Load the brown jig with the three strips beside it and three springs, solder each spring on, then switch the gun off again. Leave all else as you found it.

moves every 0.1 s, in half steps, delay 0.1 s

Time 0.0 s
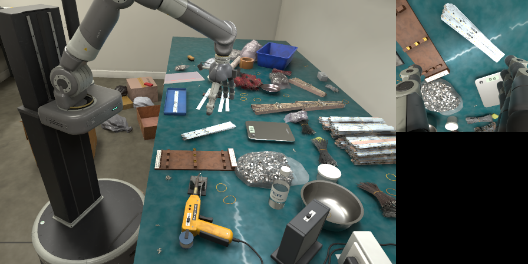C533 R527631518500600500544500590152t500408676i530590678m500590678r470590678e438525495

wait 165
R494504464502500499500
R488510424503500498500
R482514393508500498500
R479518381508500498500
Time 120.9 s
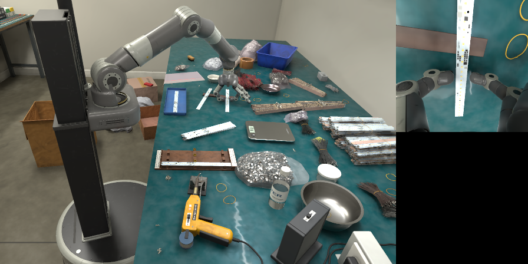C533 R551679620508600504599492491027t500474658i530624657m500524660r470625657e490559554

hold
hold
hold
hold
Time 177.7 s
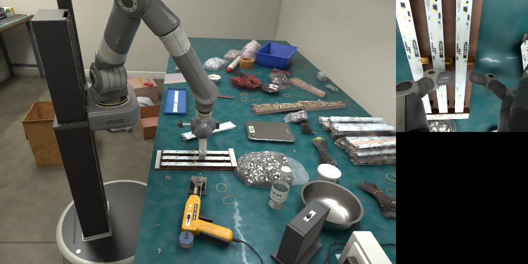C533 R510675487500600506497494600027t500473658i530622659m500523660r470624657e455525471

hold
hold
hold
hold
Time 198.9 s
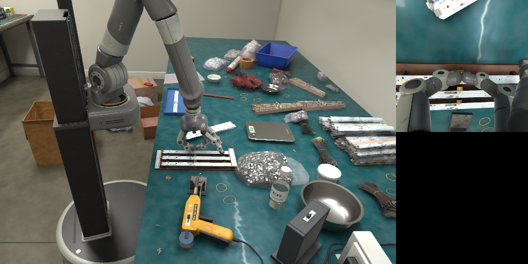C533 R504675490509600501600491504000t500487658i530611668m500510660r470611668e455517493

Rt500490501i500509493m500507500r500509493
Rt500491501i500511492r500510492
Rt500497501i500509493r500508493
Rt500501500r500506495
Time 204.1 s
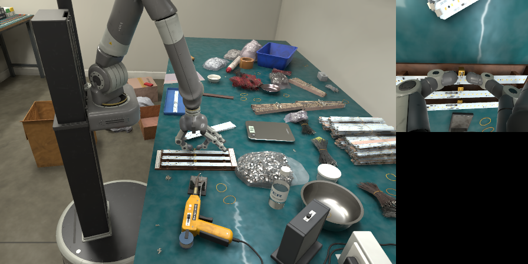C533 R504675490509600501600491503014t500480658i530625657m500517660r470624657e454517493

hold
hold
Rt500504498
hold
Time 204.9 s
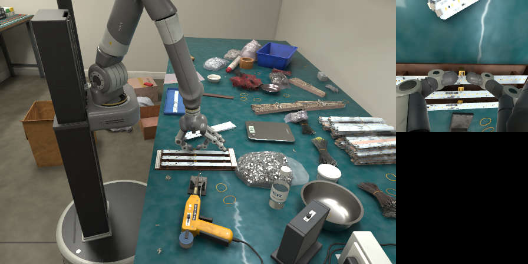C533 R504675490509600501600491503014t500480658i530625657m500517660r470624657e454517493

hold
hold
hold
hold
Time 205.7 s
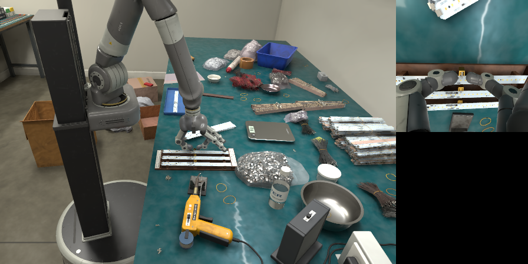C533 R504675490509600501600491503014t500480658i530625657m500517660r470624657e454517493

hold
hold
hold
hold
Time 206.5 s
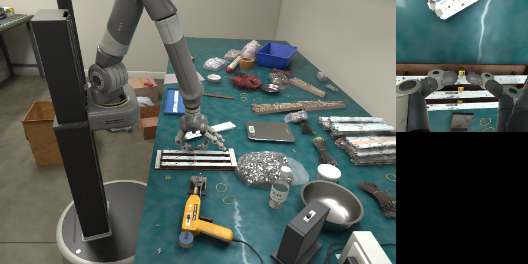C533 R504675490509600501600491503014t500480658i530625657m500517660r470624657e454517493

hold
hold
hold
hold
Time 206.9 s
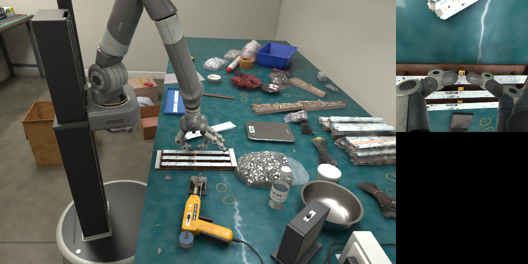C533 R504675490509600501600491503014t500480658i530625657m500517660r470624657e454517493

hold
hold
hold
hold
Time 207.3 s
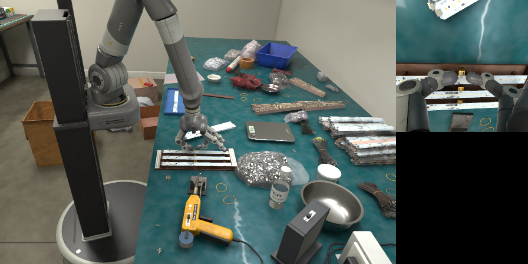C533 R504675490509600501600491503014t500480658i530625657m500517660r470624657e454517493

hold
hold
hold
hold
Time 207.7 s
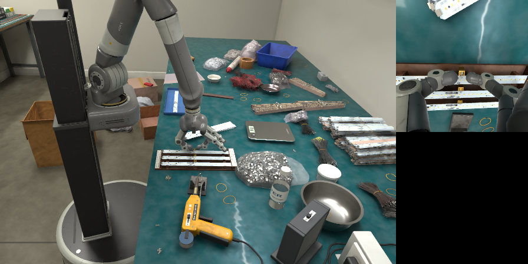C533 R504675490509600501600491503014t500480658i530625657m500517660r470624657e454517493

hold
hold
R503496501t500502499m500499499
R503494501i500496503m500497498r500497503
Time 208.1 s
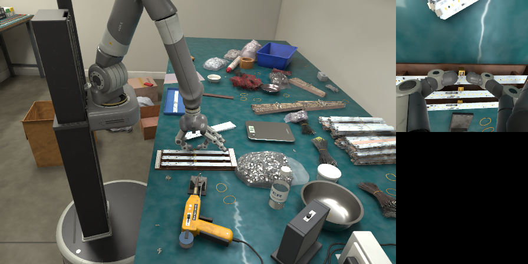C533 R504675490509600501600491503014t500480658i530625657m500517660r470624657e454517494

Ri500493506r500494505
R502500499i500493506r500493506
R501502497i500494505m500499500r500492506
R502504499i500493505r500493505
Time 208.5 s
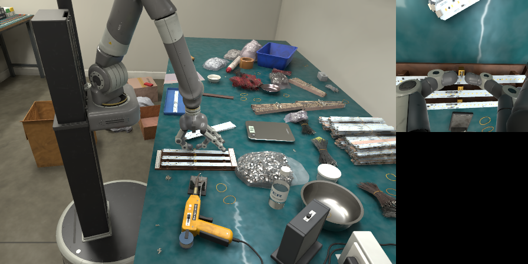C533 R504674490509600501600491503011t500480658i530618662m500515659r470618662e454517494

R502506499r500494504
Ri500495503m500499500
R502502499r500498502
hold
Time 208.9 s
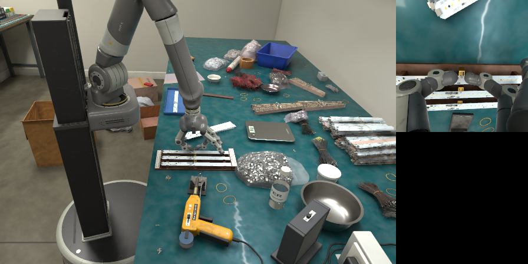C533 R504675490509600501600491503011t500480658i530611667m500514659r470612667e455517493

Rt500502499r500499501
hold
hold
hold
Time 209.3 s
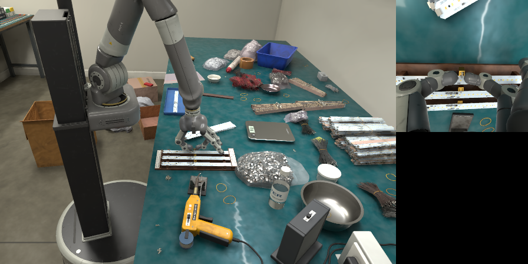C533 R504675490509600500600491503010t500480658i530610667m500514659r470611668e455517493

hold
hold
hold
hold
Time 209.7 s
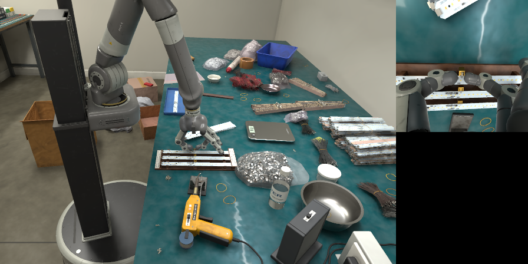C533 R504675490509600500600491503010t500480658i530610667m500514659r470611668e455517493

hold
hold
hold
hold
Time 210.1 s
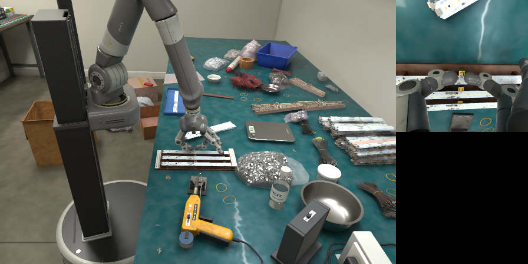C533 R504675490509600500600491503010t500480658i530610667m500514659r470611668e455517493

hold
hold
hold
hold
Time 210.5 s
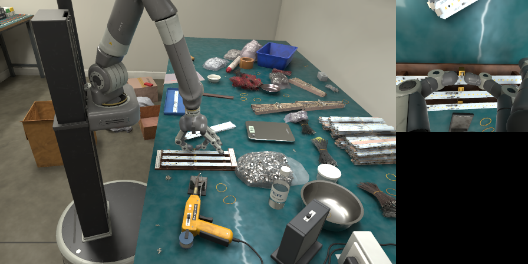C533 R504675490509600500600491503010t500480658i530610667m500514659r470611668e455517493

hold
hold
hold
hold
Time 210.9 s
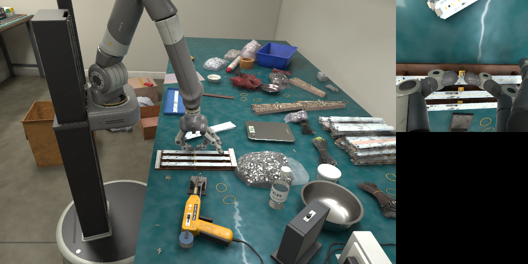C533 R504675490509600500600491503010t500480658i530610667m500514659r470611668e455517493

hold
hold
hold
hold
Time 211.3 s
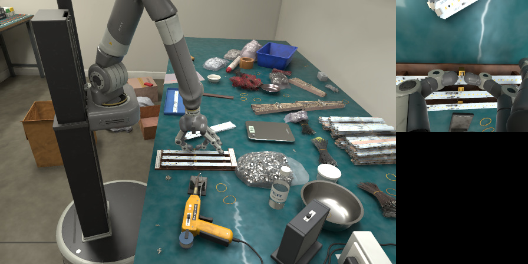C533 R504675490509600500600491503010t500480658i530610667m500514659r470611668e455517493

hold
hold
hold
hold
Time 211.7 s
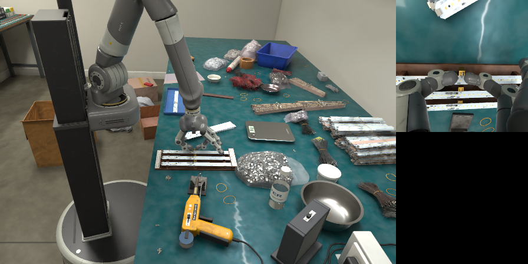C533 R504675490509600500600491503010t500480658i530610667m500514659r470611668e455517493

hold
hold
hold
hold
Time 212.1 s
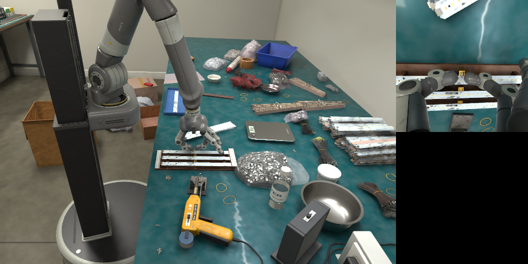C533 R504675490509600500600491503010t500480658i530610667m500514659r470611668e455517493

hold
hold
hold
hold
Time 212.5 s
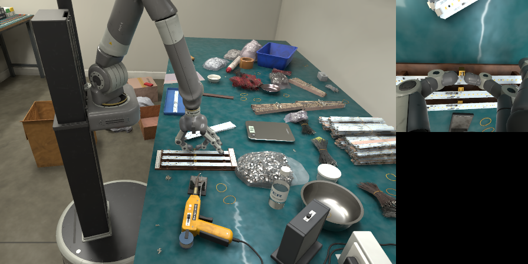C533 R504675490509600500600491503010t500480658i530610667m500514659r470611668e455517493

hold
hold
hold
hold
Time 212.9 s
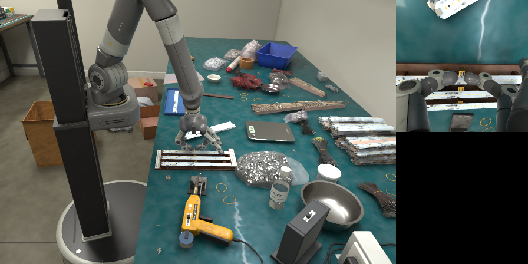C533 R504675490509600500600491503010t500480658i530610667m500514659r470611668e455517493

hold
hold
hold
hold
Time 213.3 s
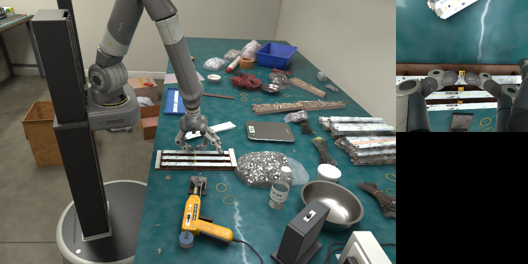C533 R504675490509600500600491503010t500480658i530610667m500514659r470611668e455517493

hold
hold
hold
hold
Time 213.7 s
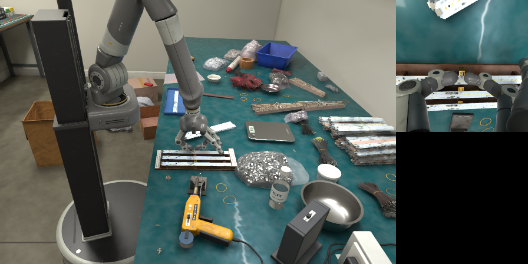C533 R504675490509600500600491503010t500480658i530610667m500514659r470611668e455517493

hold
hold
hold
hold
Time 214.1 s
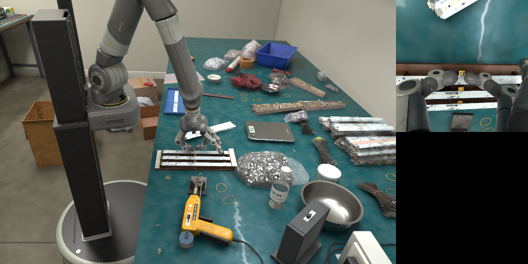C533 R504675490509600500600491503010t500480658i530610667m500514659r470611668e455517493

hold
hold
hold
hold
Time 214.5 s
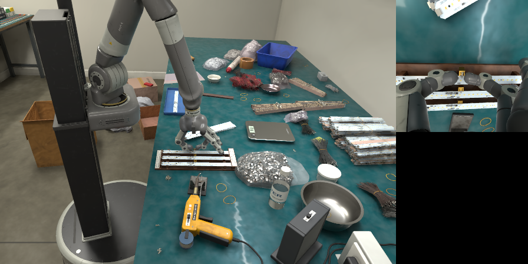C533 R504675490509600500600491503010t500480658i530610667m500514659r470611668e455517493

hold
hold
R503498501
R503496501
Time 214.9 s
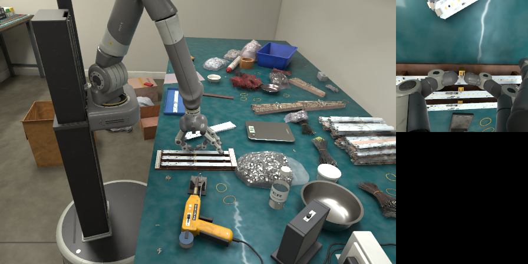C533 R504675490509600500600491503010t500480658i530610667m500514659r470611668e455517493

R502494499
R502494499
hold
hold
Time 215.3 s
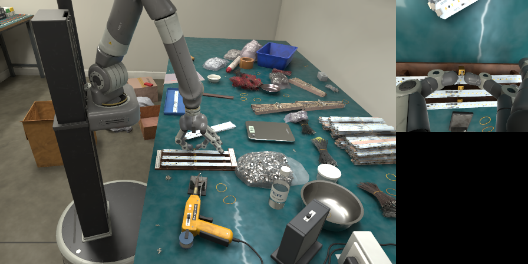C533 R504674490509600501600491503010t500480658i530610667m500514659r470611668e454517494

hold
hold
hold
hold
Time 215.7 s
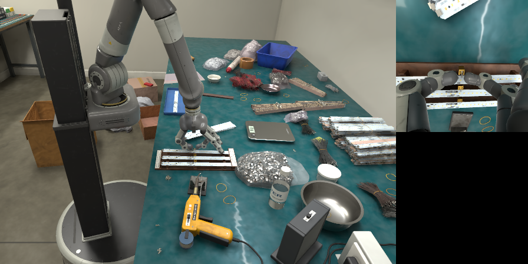C533 R504674490509600501600491503010t500480658i530610667m500514659r470611668e454517494

hold
hold
hold
hold
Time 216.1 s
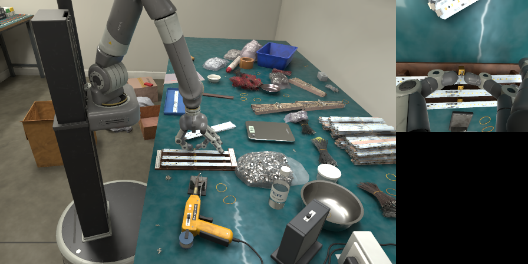C533 R504674490509600501600491503010t500480658i530610667m500514659r470611668e454517494

hold
hold
hold
hold
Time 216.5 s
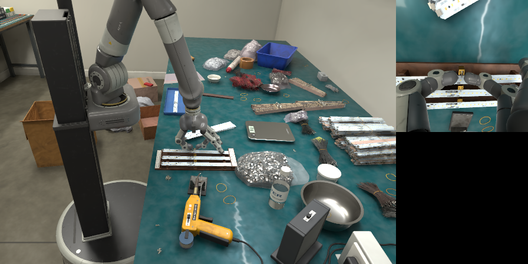C533 R504674490509600501600491503010t500480658i530610667m500514659r470611668e454517494

hold
hold
hold
hold
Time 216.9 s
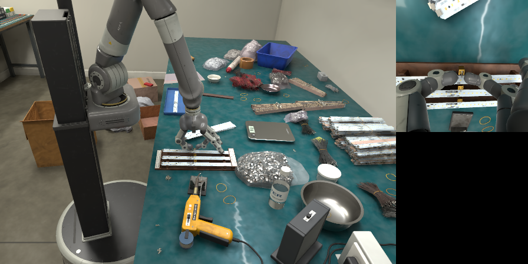C533 R504674490509600501600491503010t500480658i530610667m500514659r470611668e454517494

hold
hold
hold
hold
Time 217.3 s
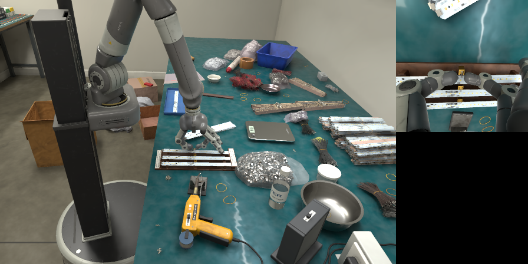C533 R504674490509600501600491503010t500480658i530610667m500514659r470611668e454517494

hold
hold
hold
hold
